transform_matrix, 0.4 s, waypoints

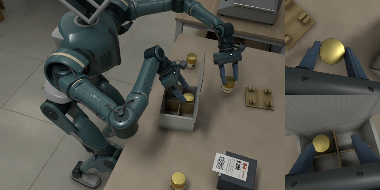R 459 -46 128, 61 9 -79, 14 -99 0, 72. L 623 123 103, 35 -46 -82, -79 -61 1, 48. Base. Camera 584 -908 1001, -23 65 -72, 94 34 1
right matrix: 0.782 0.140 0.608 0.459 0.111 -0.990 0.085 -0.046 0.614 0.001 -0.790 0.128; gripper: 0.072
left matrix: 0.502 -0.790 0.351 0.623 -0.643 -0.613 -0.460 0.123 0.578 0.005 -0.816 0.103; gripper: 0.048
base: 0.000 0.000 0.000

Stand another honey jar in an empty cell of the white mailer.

right matrix: 0.801 0.071 0.594 0.480 0.054 -0.997 0.046 -0.164 0.596 -0.005 -0.803 0.130
left matrix: 0.630 -0.636 0.446 0.544 -0.517 -0.772 -0.370 0.181 0.580 0.003 -0.815 0.168; gripper: 0.038
